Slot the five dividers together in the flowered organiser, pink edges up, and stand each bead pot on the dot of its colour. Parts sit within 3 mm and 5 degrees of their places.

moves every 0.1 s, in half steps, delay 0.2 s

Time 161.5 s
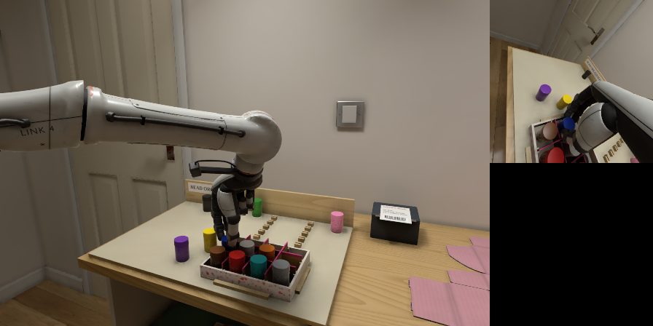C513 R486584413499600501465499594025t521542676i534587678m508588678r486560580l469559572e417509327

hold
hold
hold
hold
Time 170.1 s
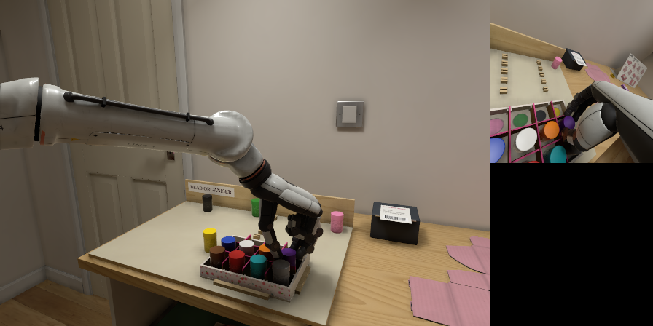C513 R519584397500600500594500535025t521544676i534590678m508590678r486561580l469559572e407508321

Rt500499500i500501500m500501500
R498502499t500499500i500502500m500502500
Rt500499500i500502500m500502500
Rt500498500i500503500m500503500
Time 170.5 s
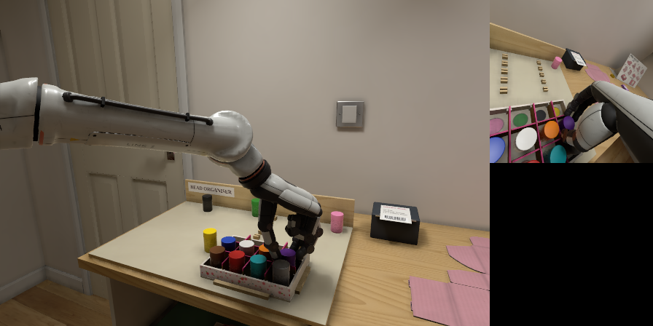C513 R519584397500600500594500535029t521542677i535592678m508592678r486561580l469559572e406508321

Rt500494500i499505500m500505500r500499502l501498504
Rt500494500i499506500r500497509l500498504
Rt500494500m501501500r500499507l501498508
Rr500499503l501498506
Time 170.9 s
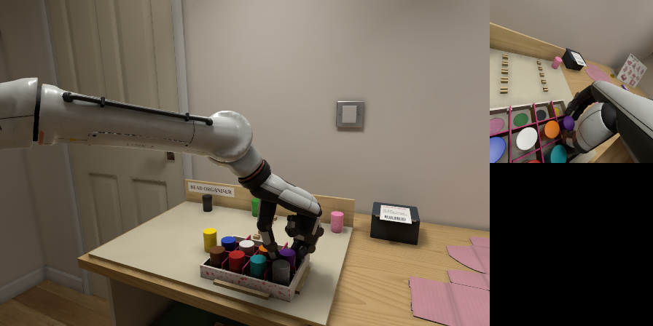C513 R519584397500600500594500535038t521537677i534596678m508597678r486559583l469557575e406508321

Rr500500503l500500504
Rl500500502
Ri499500500r500500503l500500503
R500496500t500499500r500500503
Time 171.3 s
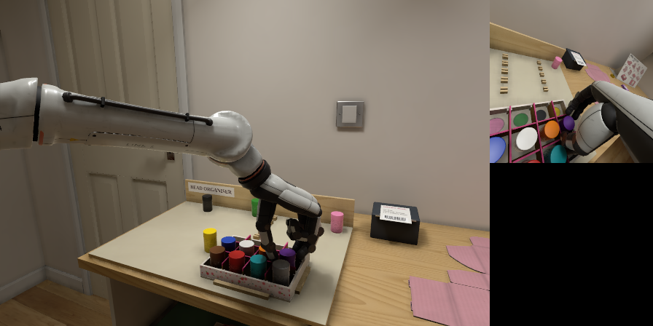C513 R519584397500600500594500535041t521535676i534598678m509596678r486558589l469556581e406508321

R501488498i500499500r500500503l501500502e500486500
R501478498t500501500r500499502l501500501e500474500
R498470499t500502500i501498500r500499502e500466500
R498464499e500464500
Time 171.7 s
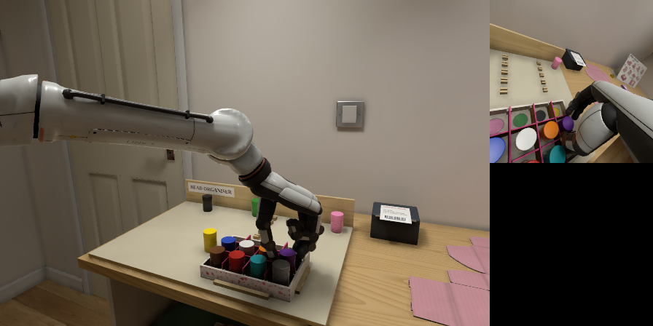C513 R519582397499600500594500535041t521534676i533597678m509596678r486558593l470556584e406505321

R500456500e498462499
R500450500e498460499
R498448499e498460499
R498452499e498460499
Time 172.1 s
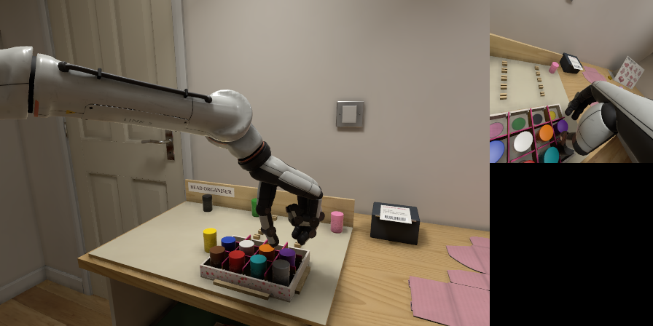C513 R519573397500600500594500535039t521536676i534596678m509596678r486557594l470556584e406497321

R501460498e500460500
R501462498e500458500
R500460500e500458500
R498458499e500460500
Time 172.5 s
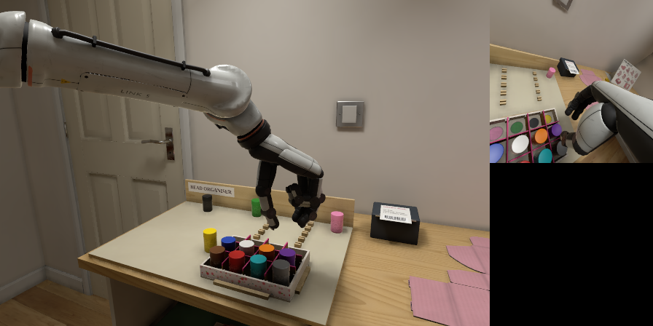C513 R519563397500600500594500535039t521536676i534596678m509596678r486557594l470556584e406488321

R498460499e498460499
R498458499e498460499
R500458500e500460500
R501460498e500460500
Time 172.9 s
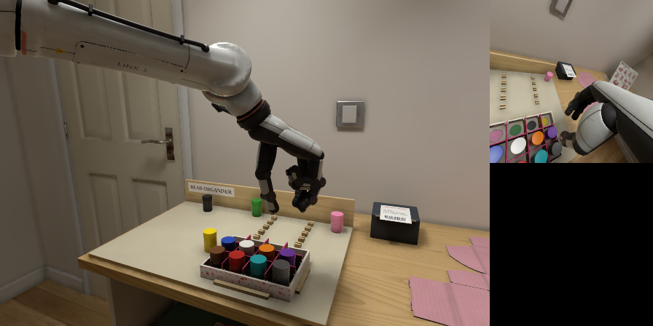C513 R519554397499600500594500535039t521536676i534596678m509596678r486557594l470556584e406479321

R501462498e500460500
R498458499e498460499
R498458499e498460499
R498460499e500460500
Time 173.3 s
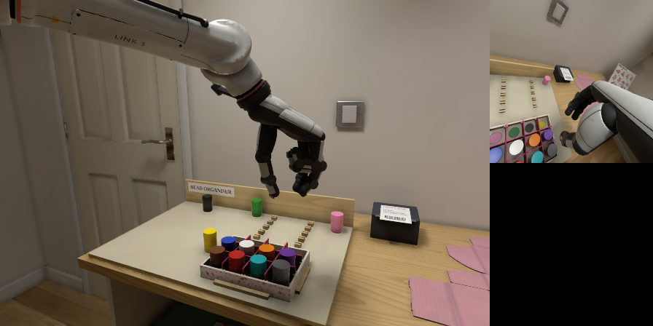C513 R519545397499600500594500535039t521536676i534596678m509596678r486557594l470556584e406470321

R500460500e500460500
R500460500e500460500
R499458497e500460500
R499460497e498460499
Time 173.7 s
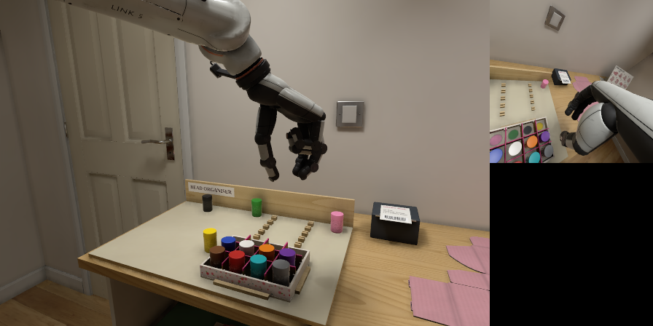C513 R519537397500600500594500535039t521536676i534596678m509596678r486557594l470556584e406461321

R500458500e500460500
R500460500e500458500
R498456499e500458500
R498458499e498458499
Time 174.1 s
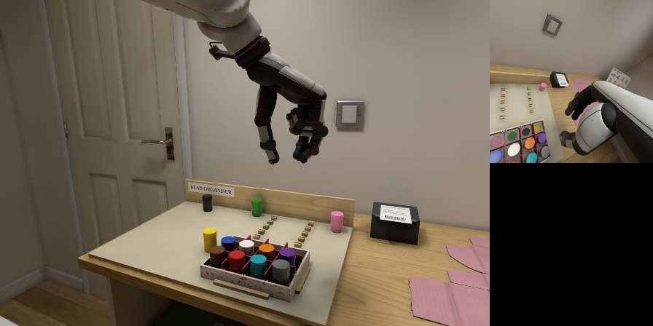C513 R519528397500600500594500535039t521536676i534596678m509596678r486557594l470556584e406452321

R498458499e500458500
R501458498e500458500
R501458498e500458500
R498458499e500460500
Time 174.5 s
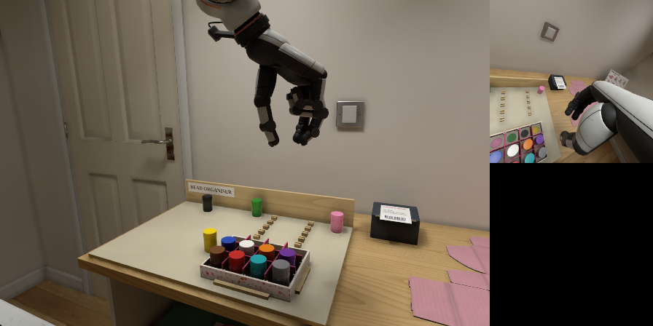C513 R519519397500600500594500535039t521536676i534596678m509596678r486557594l470556584e406443321

R498458499e498460499
R498460499e500460500
R501462498e500460500
R500466500e500460500
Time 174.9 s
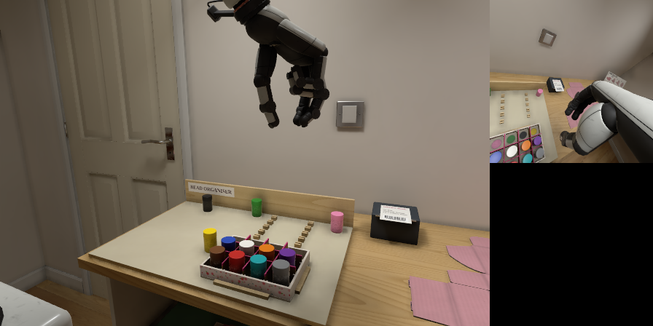C513 R519510397499600500594500535039t521536676i534596678m509596678r486557594l470556584e406434321

R498474499e500462500
R498480499e500474500
R499488497e500488500
hold
